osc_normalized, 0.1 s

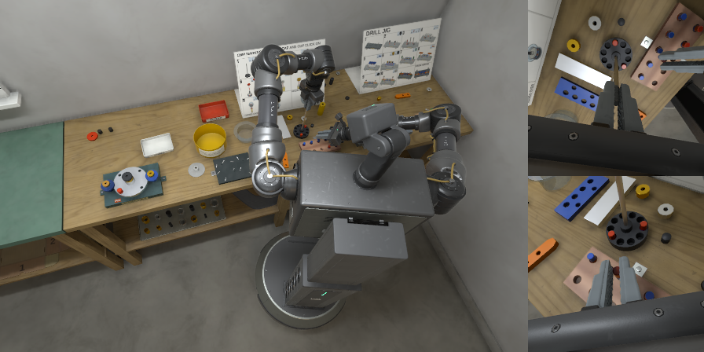R 515 25 78, 32 70 -64, 91 -42 0, 10. L 579 103 197, 0 0 -100, -82 -58 0, 7. Base. Camera -361 281 1244, 48 -1 -88, 7 -100 4

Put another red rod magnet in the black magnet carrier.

[0.061, 0.038, -0.017, 0.000, 0.000, 0.000, 0.85, 0.000, 0.000, 0.000, 0.000, 0.000, 0.000, 1.00, 0.000, 0.000, 0.000]
